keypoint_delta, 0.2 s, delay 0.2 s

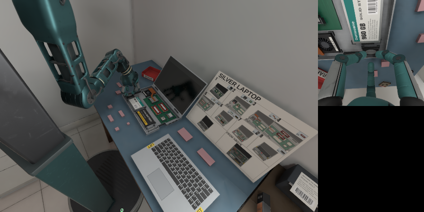R -135 581 661, -11 98 14, -99 -11 0, 27, tips 0 -22 152, 19 11 152, -19 11 152. Base. Camera 1419, 6 72 69, 100 -8 0

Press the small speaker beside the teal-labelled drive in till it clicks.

R503512488490496521499495518t500501500i498499499m502499500 B500500500
